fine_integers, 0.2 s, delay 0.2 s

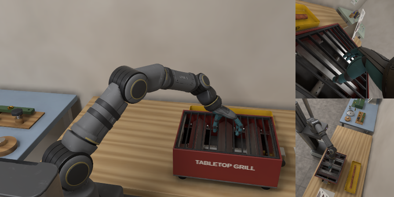R 490 -399 967, 0 0 -100, 0 -100 0, 66, tips 13 0 104, 20 79 105, 5 79 105. Base. Camera -502 -368 1621, 85 22 -47, 23 -97 -4
48960,-39920,96691,-31410,-67,-26,6617,1282,9,10436,1993,7882,10536,535,7891,10525,0,0,0

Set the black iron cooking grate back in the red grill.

48975,-39946,97853,-31427,-67,-83,6724,1292,-141,10435,1995,7976,10537,531,7983,10525,4,0,0
